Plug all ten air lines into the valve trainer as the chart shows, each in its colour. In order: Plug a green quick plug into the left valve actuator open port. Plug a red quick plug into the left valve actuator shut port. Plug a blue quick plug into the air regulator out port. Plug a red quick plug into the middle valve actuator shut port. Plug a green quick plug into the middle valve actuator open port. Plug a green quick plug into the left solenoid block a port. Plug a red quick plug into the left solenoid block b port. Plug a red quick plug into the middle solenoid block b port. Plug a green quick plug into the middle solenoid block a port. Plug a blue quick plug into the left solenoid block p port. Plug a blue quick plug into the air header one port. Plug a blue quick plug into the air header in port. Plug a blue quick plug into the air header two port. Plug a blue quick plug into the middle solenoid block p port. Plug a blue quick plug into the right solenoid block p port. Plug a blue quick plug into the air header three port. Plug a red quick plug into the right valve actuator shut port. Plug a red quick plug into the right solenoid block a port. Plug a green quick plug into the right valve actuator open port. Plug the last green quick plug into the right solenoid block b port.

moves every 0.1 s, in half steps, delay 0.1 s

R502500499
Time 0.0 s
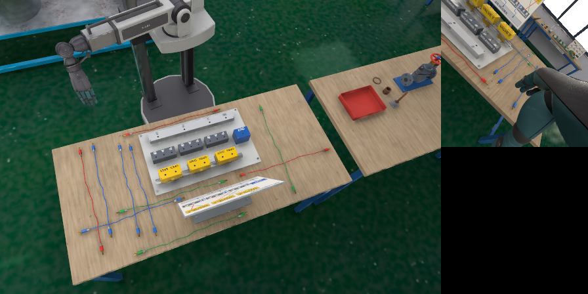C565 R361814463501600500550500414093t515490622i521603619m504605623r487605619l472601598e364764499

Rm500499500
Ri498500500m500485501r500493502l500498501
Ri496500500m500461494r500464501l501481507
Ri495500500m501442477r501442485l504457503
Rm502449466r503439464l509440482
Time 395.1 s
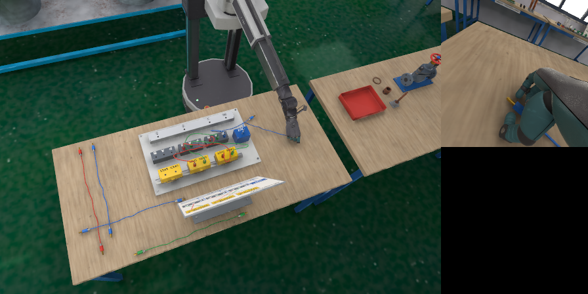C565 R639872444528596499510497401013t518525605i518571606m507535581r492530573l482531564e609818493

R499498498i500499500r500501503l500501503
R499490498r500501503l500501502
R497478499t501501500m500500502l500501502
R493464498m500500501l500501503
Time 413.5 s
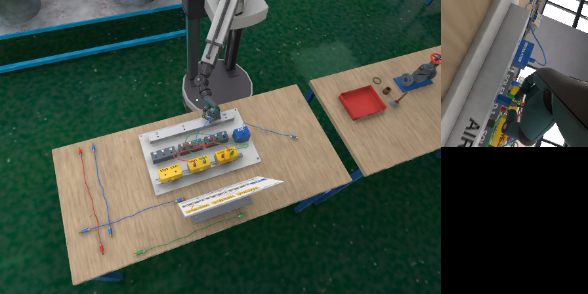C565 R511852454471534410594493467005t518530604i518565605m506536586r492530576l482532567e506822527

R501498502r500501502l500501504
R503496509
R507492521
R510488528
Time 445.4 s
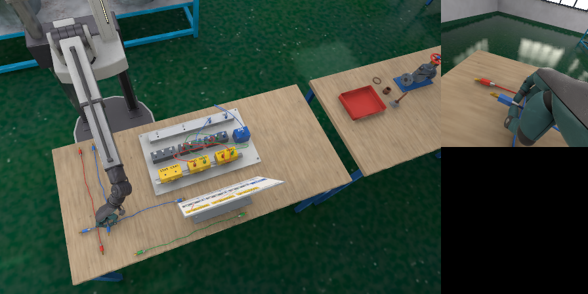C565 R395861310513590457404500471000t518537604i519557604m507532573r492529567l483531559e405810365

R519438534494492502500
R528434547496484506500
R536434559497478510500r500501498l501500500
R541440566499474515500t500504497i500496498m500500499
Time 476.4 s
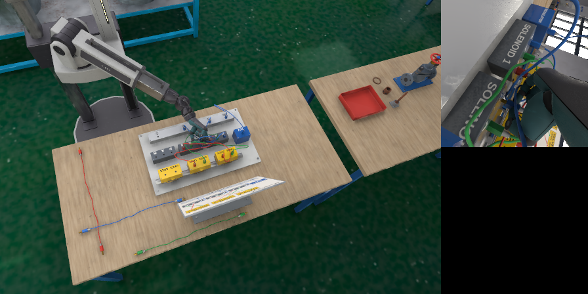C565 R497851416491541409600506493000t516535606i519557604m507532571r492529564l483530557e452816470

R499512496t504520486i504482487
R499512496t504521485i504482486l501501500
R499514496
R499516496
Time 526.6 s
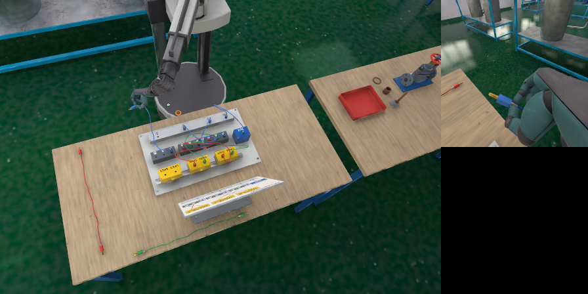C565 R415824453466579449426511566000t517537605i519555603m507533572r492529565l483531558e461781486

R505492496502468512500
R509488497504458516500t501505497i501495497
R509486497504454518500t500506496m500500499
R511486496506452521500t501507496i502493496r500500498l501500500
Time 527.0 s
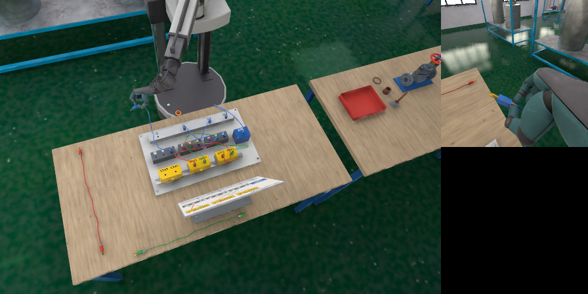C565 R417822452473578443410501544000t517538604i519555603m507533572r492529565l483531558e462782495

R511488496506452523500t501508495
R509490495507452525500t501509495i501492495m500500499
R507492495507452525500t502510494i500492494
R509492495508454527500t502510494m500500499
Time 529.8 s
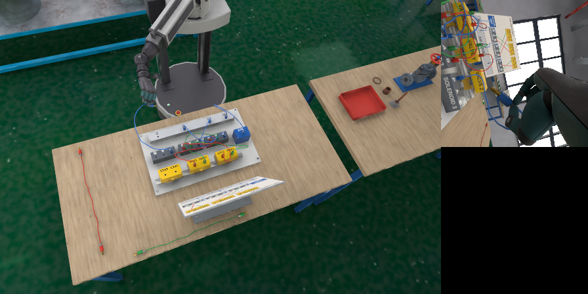C565 R431813448478558421572455447000t517538605i520553602m507533570r493529564l483530557e433788522

R511498496493460534500
R511498496493460532500
R510498498493458532500
R512498498492456531500
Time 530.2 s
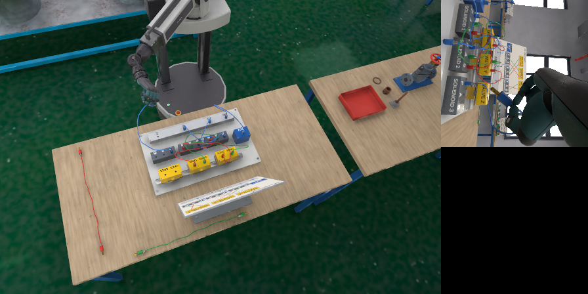C565 R434812448490549414593473474000t517538605i520553602m507533570r493529564l483530557e426787517

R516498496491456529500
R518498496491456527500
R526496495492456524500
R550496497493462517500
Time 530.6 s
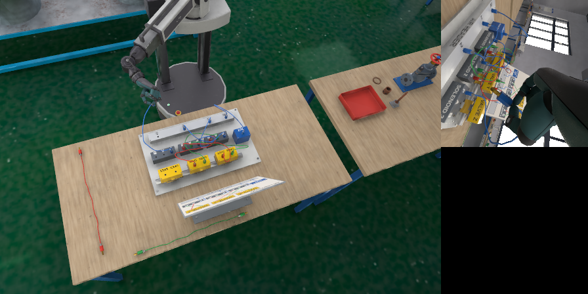C565 R439811448509543410600492506000t517538605i520553602m507533570r493529564l483530557e420784510

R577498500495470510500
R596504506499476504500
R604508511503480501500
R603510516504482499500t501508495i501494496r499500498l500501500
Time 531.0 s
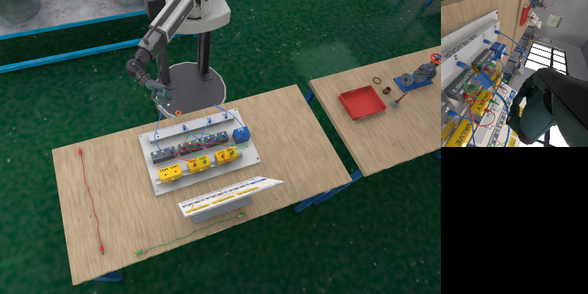C565 R457811449523542412597497524000t517541603i520551601m507532570r493529564l483530557e431784506

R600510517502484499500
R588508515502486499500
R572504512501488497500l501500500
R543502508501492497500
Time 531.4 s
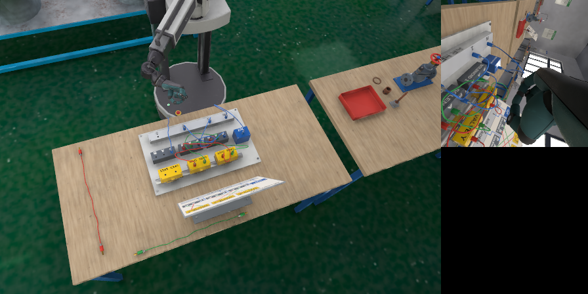C565 R476813453532543416594496534000t517542603i521551601m507532570r492529563l482531557e444785507

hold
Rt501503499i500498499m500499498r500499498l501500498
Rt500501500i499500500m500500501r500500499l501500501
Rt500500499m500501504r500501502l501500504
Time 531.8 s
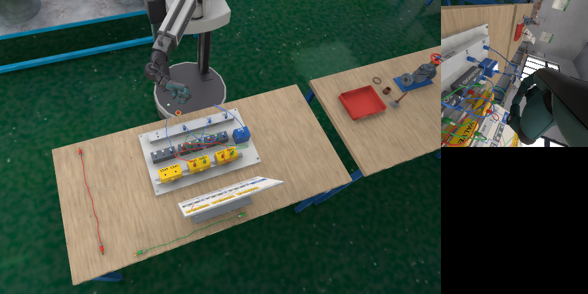C565 R478813453533543416594496535000t517541604i521552601m507532569r492528562l482531555e445785506

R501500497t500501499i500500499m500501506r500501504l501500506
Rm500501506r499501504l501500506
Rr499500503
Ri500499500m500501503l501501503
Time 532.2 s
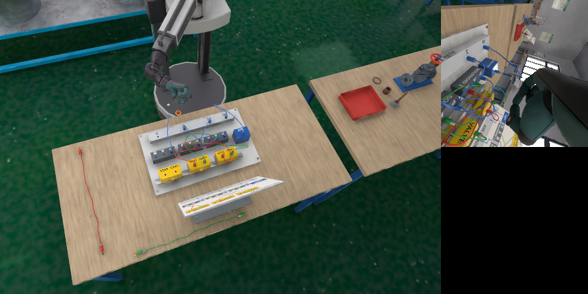C565 R478813453533543416594496535000t517541603i520552601m507533576r492530568l483530561e445785506

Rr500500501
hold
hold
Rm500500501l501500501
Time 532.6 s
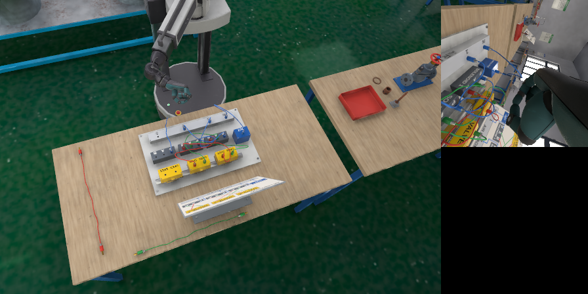C565 R478813453533543416594496535000t517540603i520552602m507534578r492530570l483531562e445785506

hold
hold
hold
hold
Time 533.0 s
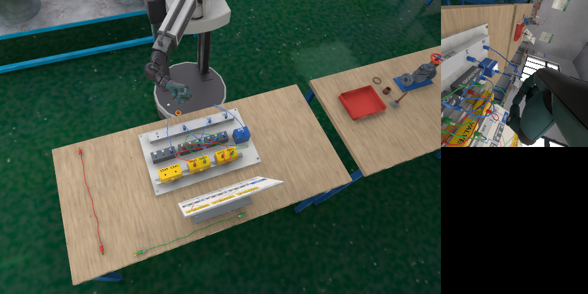C565 R478813453533543416594496535000t517540603i520552602m507534578r492530570l483531563e445785506

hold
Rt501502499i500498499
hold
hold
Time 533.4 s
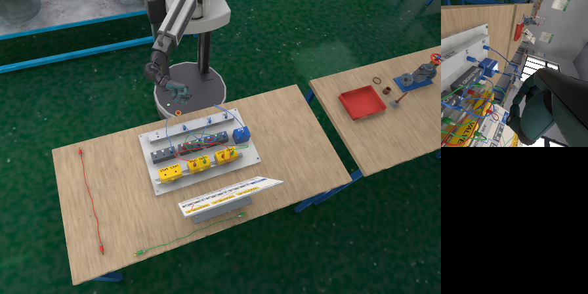C565 R478813453533543416594496535000t517540604i520552601m507534578r492530570l483531563e445785506

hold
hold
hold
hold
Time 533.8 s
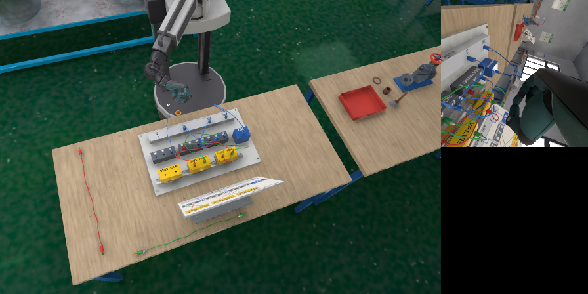C565 R478813453533543416594496535000t517540604i520552601m507534578r492530570l483531563e445785506

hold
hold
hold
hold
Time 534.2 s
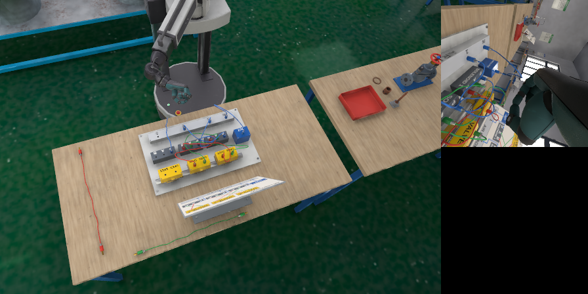C565 R478813453533543416594496535000t517540604i520552601m507534578r492530570l483531563e445785506

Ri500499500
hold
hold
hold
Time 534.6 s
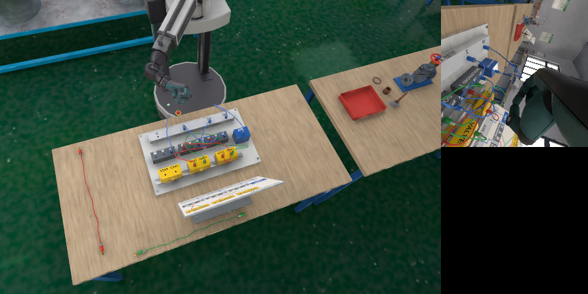C565 R478813453533543416594496535000t517540604i520552602m507534578r492530570l483531563e445785506

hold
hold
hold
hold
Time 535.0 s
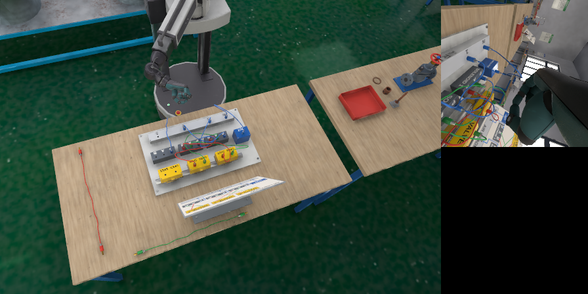C565 R478813453533543416594496535000t517540604i520552602m507534578r492530570l483531563e445785506

hold
R491506512499500503500
R482514528497500503500t500499500i500502500m500500502r500500501l500500502
R471534538496500506500t499492501i498511502m499501505r499501503
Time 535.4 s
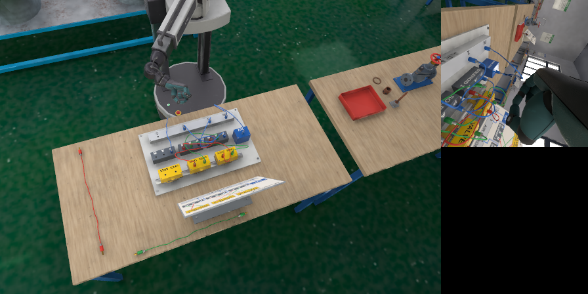C565 R476814456533543416594497535000t517540604i520552602m507534579r492530571l483531563e444786509

R466558540496500506500t499486501i497517503m499502507r499502505l500500502
R457584541498498507500t499486501i497516503m499502506l500501502
R454604544500496506500t500491501r500501503l500501502
R452612543t500496499m500501502r500500503l500502506
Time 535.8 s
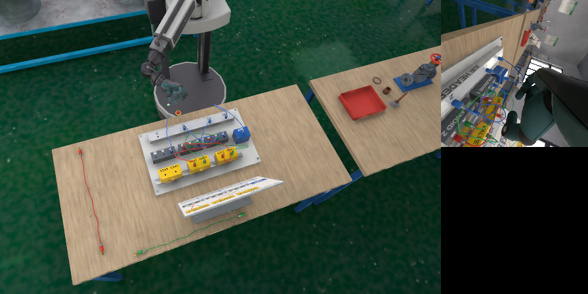C565 R468830465532542415593502537013t516526605i517570605m506536586r491531576l482531566e438798517

R453614540501498504500t501498499i500501500l500501505
R454618538l500501502
R456620537503498501500l500500502
R456620533504498501500
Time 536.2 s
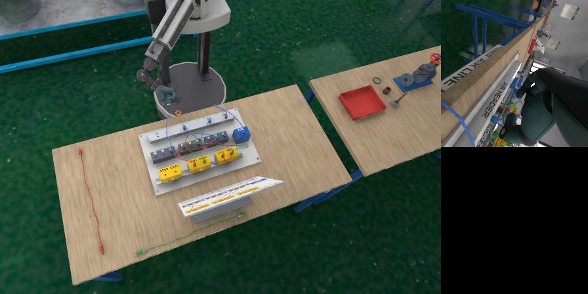C565 R458855474533541415593503538015t517524604i517571605m506536587r491531578l482532569e429819523

R460618529
R461616527506500498500
R466612523507502495500
R474598516509504495500
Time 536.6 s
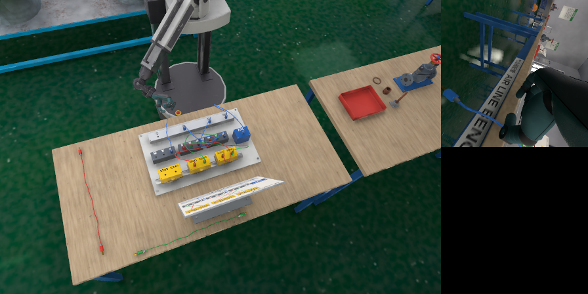C565 R450879481534542416593499538015t517524604i517571605m506536587r491531579l482532570e420840526

R481580507509504497500
R489560498508502497500
R495544493506500498500
R500524494
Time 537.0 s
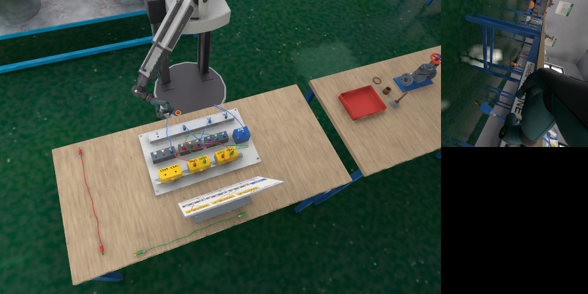C565 R447893481535545418593495536015t517524604i517571605m506536587r491531579l482532571e417853525

R501508497
hold
hold
R502502495502500499500
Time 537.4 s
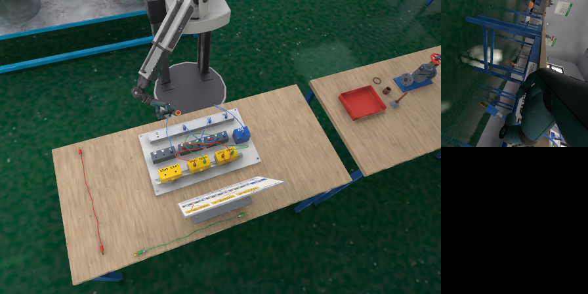C565 R447894481535546418593495536015t517524604i517571605m506536587r491531579l482532571e417854525

R502506493503500497500
hold
R501502497
R501500497
